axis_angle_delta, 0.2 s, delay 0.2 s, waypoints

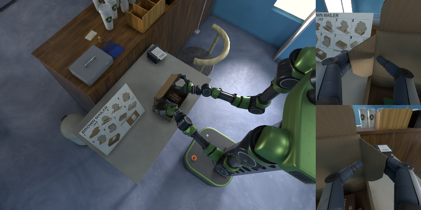R 615 -111 952, 96 -21 -18, -20 -98 7, 30, tips 0 -22 143, 12 25 145, -12 25 146. L 616 134 953, 96 20 -18, 19 -98 -7, 41, tips 0 28 145, 12 -30 147, -12 -30 147. Base. Camera 357 579 2170, 19 -34 -92, -83 -56 4

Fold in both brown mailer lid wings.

right position: -0.8 0.5 0.2; rotation: -0.11 0.96 0.26 4.7; gripper: 4.1; thumb: 0.0 -0.7 0.2; index: 0.0 0.3 0.2; middle: 0.0 0.3 0.2
left position: -0.8 -0.6 0.2; rotation: 0.10 0.94 -0.33 4.8; gripper: 3.8; thumb: 0.0 0.1 0.0; index: 0.0 0.4 0.0; middle: 0.0 0.2 0.0
base: 0.1 0.1 0.0
